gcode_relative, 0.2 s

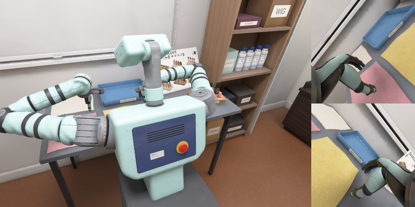R 458 -77 118, 0 0 -100, 100 0 0, 60, tips 13 3 105, 18 76 105, 4 75 105. L 452 221 146, 0 0 -100, -100 0 0, 58, tips 13 -4 104, 18 -75 105, 4 -75 105. Base. Camera -394 222 707, 75 -34 -56, -38 -92 4

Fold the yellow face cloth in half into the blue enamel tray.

T1 G91 G1 X-3.4 Y0.4 Z-12.2
T2 G91 G1 X0.3 Y-33.8 Z-19.4 A0.0 B0.0 C0.0 S59.7
